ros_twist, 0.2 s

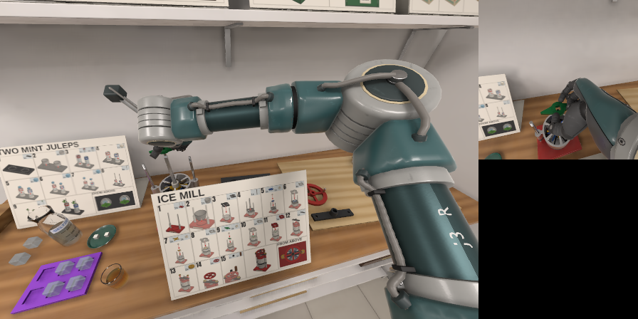R 522 250 305, 14 56 -81, 98 -22 2, 15, tips 17 25 107, 17 67 109, 6 44 63, -10 43 56, -22 42 51. Base. Head 3 37. Camera 140 4 570, 79 4 -61, 5 -100 0

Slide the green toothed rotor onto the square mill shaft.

twist: {linear: {x: 0.005, y: -0.006, z: -0.020}, angular: {x: 0.09, y: 0.05, z: 0.14}}
gripper: {position: 0.000}
thumb: {thumb_x: 0.000, thumb_y: 0.000, thumb_z: 0.000}
index: {index_x: 0.000, index_y: 0.000, index_z: 0.000}
middle: {middle_x: 0.000, middle_y: 0.000, middle_z: 0.000}
ring: {ring_x: 0.000, ring_y: 0.000, ring_z: 0.000}
little: {little_x: 0.000, little_y: 0.000, little_z: 0.000}
cmd_vel: {linear: {x: 0.000, y: 0.000}, angular: {z: 0.00}}
head: {pan: 0.00, tilt: 0.00}
